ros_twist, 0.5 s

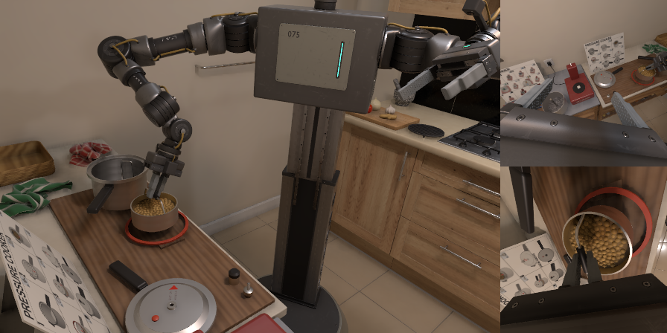R 417 -376 987, 48 -14 -87, -75 44 -49, 13. L 520 279 1422, 59 -62 -51, -80 -52 -30, 110. Base. Camera 1240 214 1584, -84 -30 -45, -35 93 5

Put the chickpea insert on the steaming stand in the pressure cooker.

right_twist: {linear: {x: 0.000, y: 0.001, z: 0.141}, angular: {x: 0.00, y: 0.00, z: 0.00}}
right_gripper: {position: 0.000}
left_twist: {linear: {x: 0.000, y: 0.000, z: 0.000}, angular: {x: 0.00, y: 0.00, z: 0.00}}
left_gripper: {position: 0.110}
cmd_vel: {linear: {x: 0.000, y: 0.000}, angular: {z: 0.000}}
